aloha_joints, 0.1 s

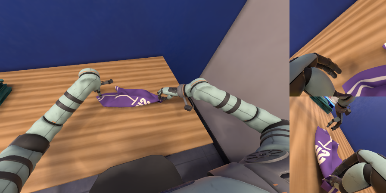R joints 17 66 -18 126 83 -52 8, 433 -212 885, 17 19 -97, 64 73 26, 0, tips 13 37 102, 16 47 104, 3 47 104. L joints 54 25 -36 93 58 -124 110, 575 128 863, -5 -2 -100, -92 -40 5, 45, tips 12 -11 105, 18 -68 105, 3 -69 105. Torso joints 225. Base. Head -15 45. Camera 147 -22 1340, 57 -18 -80, -26 -97 4
[0.935, 0.442, -0.622, 1.620, 1.020, -2.163, 1.924, 0.56, 0.012, -0.011, 0.105, 0.018, -0.068, 0.105, 0.003, -0.069, 0.105, 0.290, 1.147, -0.308, 2.199, 1.451, -0.914, 0.145, 0.00, 0.013, 0.037, 0.102, 0.016, 0.047, 0.104, 0.003, 0.047, 0.104, 0.225, 0.000, 0.000, 0.000, -0.262, 0.786]

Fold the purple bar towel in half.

[0.932, 0.440, -0.633, 1.605, 0.999, -2.133, 1.913, 0.57, 0.012, -0.010, 0.105, 0.018, -0.068, 0.105, 0.003, -0.068, 0.105, 0.290, 1.147, -0.308, 2.199, 1.451, -0.915, 0.145, 0.00, 0.015, 0.053, 0.094, 0.016, 0.034, 0.099, 0.004, 0.041, 0.101, 0.225, 0.000, 0.000, 0.000, -0.260, 0.785]
